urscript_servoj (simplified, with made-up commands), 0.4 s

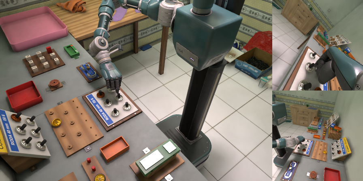R joints 93 72 -114 122 -48 34 102, 389 -106 62, 12 30 -95, -4 96 29, 0, tips 21 44 80, 17 47 124, 6 44 74, -10 40 66, -22 39 60. Torso joints 629. Base. Camera 680 523 765, -37 -59 -71, -84 54 0
servoj([1.6158, 1.2646, -1.9954, 2.1327, -0.8390, 0.5936, 1.7739])
rq_move(255)
set_thumb([0.021, 0.044, 0.080])
set_index([0.017, 0.047, 0.124])
set_middle([0.006, 0.044, 0.074])
set_ring([-0.010, 0.040, 0.066])
set_little([-0.022, 0.039, 0.060])
set_torso([0.629])
set_base([0.000, 0.000, 0.0000])

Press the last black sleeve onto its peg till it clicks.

servoj([1.5936, 1.3909, -1.9419, 2.0442, -0.7396, 0.7849, 1.5977])
set_index([0.017, 0.049, 0.125])
set_base([0.000, 0.000, -0.0010])
